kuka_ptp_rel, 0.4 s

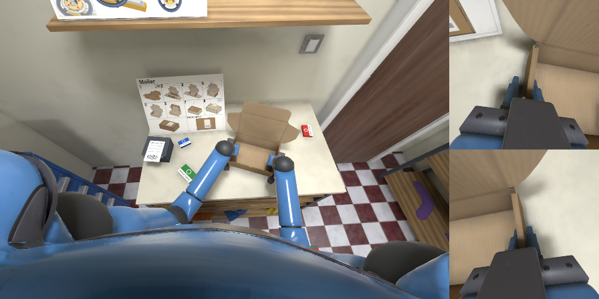R joints -7 -5 101 -9 -65 18, 529 -187 27, 54 -9 -84, -16 -99 0, 13. L joints -24 6 90 -9 -63 16, 569 45 32, 55 -9 -83, -17 -99 0, 24. Torso joints 744. Base. Head 8 60. Camera 103 22 825, 49 6 -87, 14 -99 1

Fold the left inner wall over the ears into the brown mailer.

R: PTP_REL {A1 0.00, A2 -0.05, A3 0.22, A4 -0.03, A5 -0.12, A6 0.04}
R: GRIP(27.9)
L: PTP_REL {A1 -0.02, A2 -0.06, A3 0.06, A4 -0.25, A5 0.00, A6 0.55}
L: GRIP(27.9)
